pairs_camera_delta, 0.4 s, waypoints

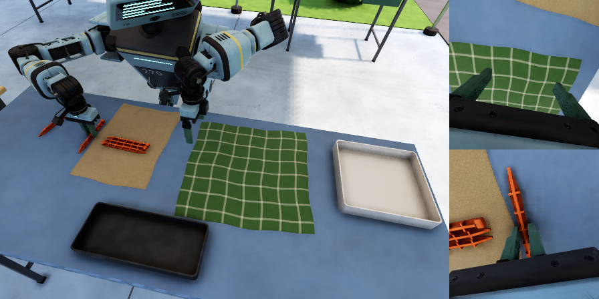R -527 -66 998, -2 65 76, -98 -18 12, 16. L -99 -74 849, -2 65 76, 24 -73 63, 110. Base. Camera 750, 3 -65 -76

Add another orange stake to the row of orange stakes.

R: position x=+27 y=-31 z=-51 rotation rx=+0.1 ry=-3.7 rz=-4.4 grip=-6 | base forward=+0 left=+0 turn_left=+0.0
